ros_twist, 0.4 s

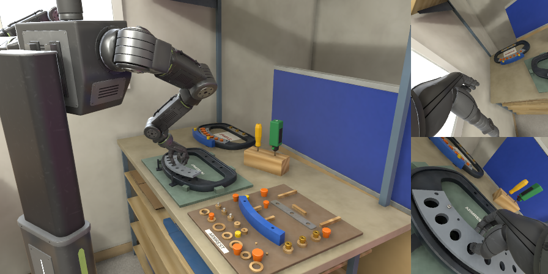R 436 -36 58, -2 -3 -100, 87 -50 0, 20, tips 13 24 104, 20 57 105, 5 57 105, -8 35 47, -18 35 43. L 383 402 488, 0 0 -100, -100 0 0, 81, tips 13 10 103, 18 -89 104, 3 -90 105, -11 -90 102, -24 -88 86. Base. Camera -530 -805 609, 79 52 -33, 54 -84 -2

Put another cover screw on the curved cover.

right_twist: {linear: {x: 0.000, y: 0.001, z: 0.004}, angular: {x: -0.08, y: 0.05, z: 0.00}}
right_gripper: {position: 0.005}
right_thumb: {thumb_x: 0.000, thumb_y: 0.000, thumb_z: 0.000}
right_index: {index_x: 0.000, index_y: 0.000, index_z: 0.000}
right_middle: {middle_x: 0.000, middle_y: 0.000, middle_z: 0.000}
right_ring: {ring_x: 0.000, ring_y: 0.000, ring_z: 0.000}
right_little: {little_x: 0.000, little_y: 0.000, little_z: 0.000}
left_twist: {linear: {x: 0.000, y: 0.000, z: 0.000}, angular: {x: 0.00, y: 0.00, z: 0.00}}
left_gripper: {position: 0.081}
left_thumb: {thumb_x: 0.000, thumb_y: 0.000, thumb_z: 0.000}
left_index: {index_x: 0.000, index_y: 0.000, index_z: 0.000}
left_middle: {middle_x: 0.000, middle_y: 0.000, middle_z: 0.000}
left_ring: {ring_x: 0.000, ring_y: 0.000, ring_z: 0.000}
left_little: {little_x: 0.000, little_y: 0.000, little_z: 0.000}
cmd_vel: {linear: {x: 0.000, y: 0.000}, angular: {z: 0.000}}
